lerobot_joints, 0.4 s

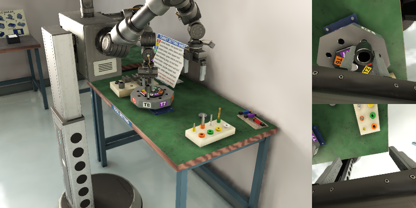R joints -19 137 10 128 -50 25 150, 384 -425 352, 0 0 -100, 0 -100 0, 110. L joints 95 -11 -110 108 -68 -1 -98, 359 -47 151, 0 0 -100, -81 59 0, 38. Torso joints 814. Base. Camera -513 -1501 889, 48 75 -45, 84 -54 0
{"right_j1.pos": -18.6, "right_j2.pos": 136.8, "right_j3.pos": 10.0, "right_j4.pos": 128.3, "right_j5.pos": -49.8, "right_j6.pos": 24.6, "right_j7.pos": 149.7, "right_grip.pos": 100, "left_j1.pos": 95.4, "left_j2.pos": -11.1, "left_j3.pos": -110.1, "left_j4.pos": 107.5, "left_j5.pos": -68.1, "left_j6.pos": -1.1, "left_j7.pos": -98.4, "left_grip.pos": 34, "t1.pos": 814.0, "forward.pos": 0.0, "left.pos": 0.0, "turn_left.pos": 0.0}

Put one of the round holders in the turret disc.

{"right_j1.pos": -18.5, "right_j2.pos": 136.7, "right_j3.pos": 9.9, "right_j4.pos": 128.4, "right_j5.pos": -49.9, "right_j6.pos": 24.6, "right_j7.pos": 149.6, "right_grip.pos": 100, "left_j1.pos": 92.8, "left_j2.pos": -11.3, "left_j3.pos": -112.3, "left_j4.pos": 105.8, "left_j5.pos": -67.0, "left_j6.pos": -3.3, "left_j7.pos": -100.1, "left_grip.pos": 25, "t1.pos": 814.1, "forward.pos": 0.0, "left.pos": 0.0, "turn_left.pos": 0.0}
